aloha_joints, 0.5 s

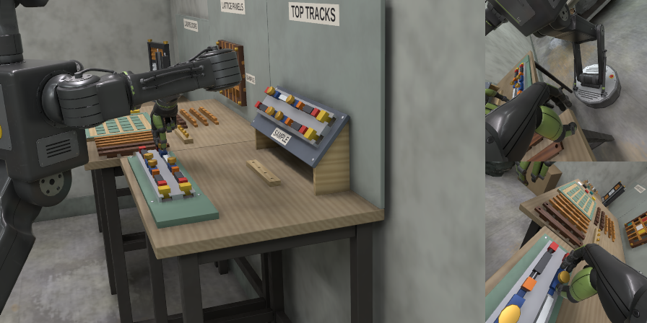R joints 97 28 -103 102 80 -45 24, 477 11 67, -1 -1 -100, 56 83 -1, 30, tips 15 24 125, 23 69 126, 6 69 125, -10 40 65, -21 39 57. L joints 87 62 -91 86 124 -97 -106, 403 321 65, 0 0 -100, 66 75 0, 30, tips 15 -24 124, 24 -69 125, 6 -70 125, -10 -40 66, -21 -39 60. Torso joints 382. Base. Camera -781 -1276 516, 75 59 -28, 60 -80 -6
[1.515, 1.082, -1.582, 1.502, 2.166, -1.699, -1.849, 0.32, 0.015, -0.024, 0.124, 0.024, -0.069, 0.125, 0.006, -0.070, 0.125, -0.010, -0.040, 0.066, -0.021, -0.039, 0.060, 1.686, 0.495, -1.799, 1.785, 1.390, -0.780, 0.410, 0.31, 0.015, 0.024, 0.125, 0.023, 0.069, 0.126, 0.006, 0.069, 0.125, -0.010, 0.040, 0.065, -0.021, 0.039, 0.057, 0.382, 0.000, 0.000, 0.000]

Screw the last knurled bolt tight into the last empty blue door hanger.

[1.510, 1.082, -1.584, 1.501, 2.163, -1.692, -1.854, 0.32, 0.015, -0.024, 0.124, 0.024, -0.069, 0.125, 0.006, -0.070, 0.125, -0.010, -0.040, 0.066, -0.021, -0.039, 0.060, 1.477, 0.425, -1.523, 1.458, 1.915, -1.077, -0.775, 0.03, 0.016, 0.042, 0.121, 0.023, 0.058, 0.123, 0.006, 0.059, 0.123, -0.010, 0.040, 0.064, -0.021, 0.039, 0.058, 0.385, 0.000, 0.000, 0.000]
